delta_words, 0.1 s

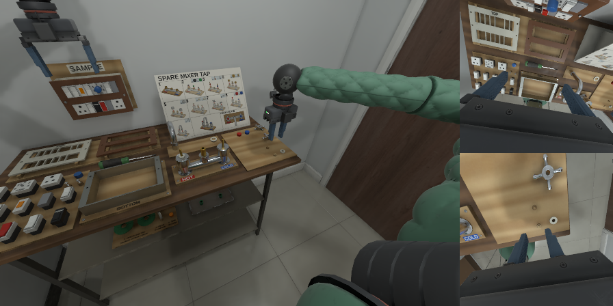R 181 354 556, 0 100 0, 91 0 40, 35. L -472 118 546, 0 100 0, 92 0 39, 110. Base. Head -23 38. Camera 1294, 0 62 78, 100 0 0

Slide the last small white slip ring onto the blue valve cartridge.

R right 38 down 24 away 12 tipaway 0 L right 0 tipaway 0 B500500500
